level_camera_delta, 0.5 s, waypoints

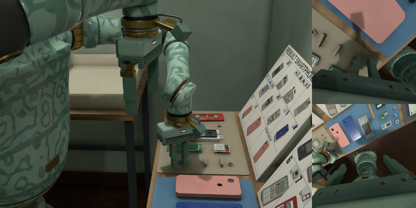R -31 267 669, 0 100 0, -32 0 -95, 110. L 51 553 890, 0 100 0, -93 0 -36, 21. Base. Camera 575, -1 39 92, 100 2 0

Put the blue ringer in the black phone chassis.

R500500500 L498510506500500500500 B500500500
